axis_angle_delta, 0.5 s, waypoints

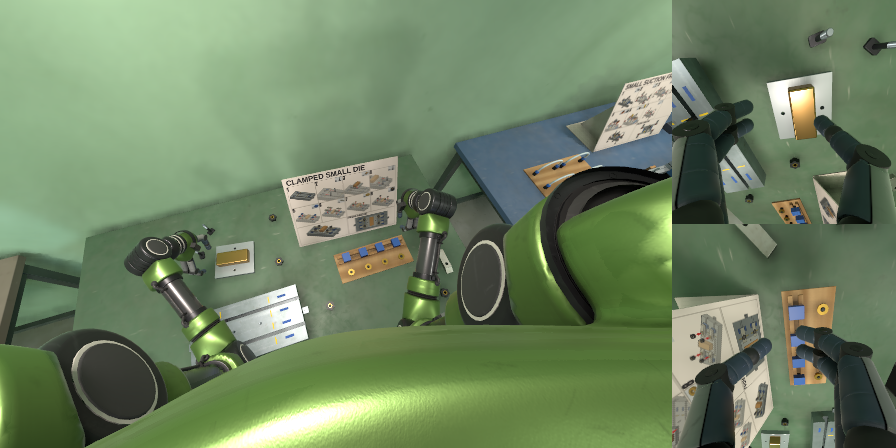R 403 -343 170, 0 1 -100, -100 -5 0, 26, tips 0 -22 145, 12 21 147, -12 21 146. L 447 357 147, -2 0 -100, 94 -35 -2, 67, tips 0 43 146, 12 -41 147, -12 -42 147. Base. Camera 92 -16 939, 42 -11 -90, -25 -97 0

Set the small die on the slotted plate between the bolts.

right position: 0.6 -2.5 -1.9; rotation: -0.12 0.04 -0.99 3.1; gripper: 2.6; thumb: 0.0 -0.1 0.1; index: 0.0 0.1 0.0; middle: 0.0 0.0 0.0
left position: 2.6 -5.9 -4.2; rotation: 0.02 -0.08 1.00 15.0; gripper: 6.8; thumb: 0.0 0.0 0.0; index: 0.0 0.0 0.0; middle: 0.0 -0.1 0.0
